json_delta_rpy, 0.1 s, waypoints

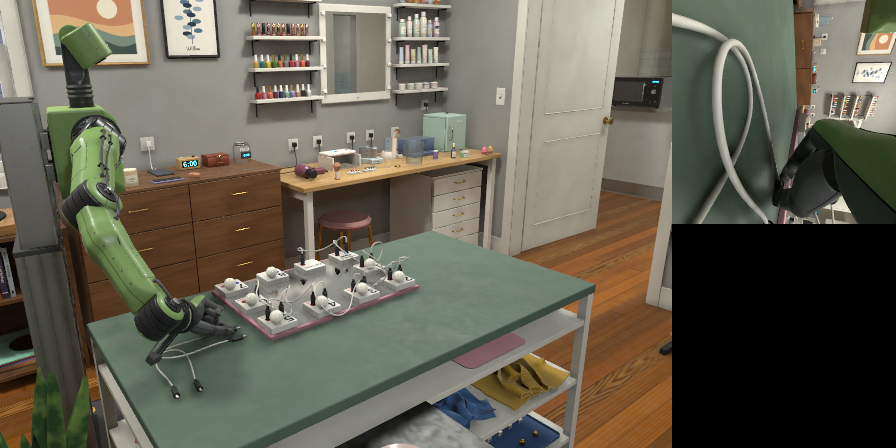R 246 -599 853, 81 4 -58, 2 100 9, 0, tips 14 38 124, 15 59 126, 7 45 63, -11 43 55. Base. Camera -16 -1656 1415, 43 85 -29, 89 -46 -2

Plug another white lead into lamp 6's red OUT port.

{"arm": {"position": {"x": 0.5, "y": -1.0, "z": 21.9}, "rotation": {"roll": 1.9, "pitch": -0.6, "yaw": 2.3}, "thumb": {"thumb_x": 0.2, "thumb_y": 5.8, "thumb_z": -1.9}, "index": {"index_x": 1.0, "index_y": -10.2, "index_z": -3.1}, "middle": {"middle_x": 0.0, "middle_y": 0.1, "middle_z": 0.8}, "ring": {"ring_x": -0.2, "ring_y": 0.1, "ring_z": 0.9}}, "base": {"forward": 0.0, "left": 0.0, "turn_left": 0.1}}
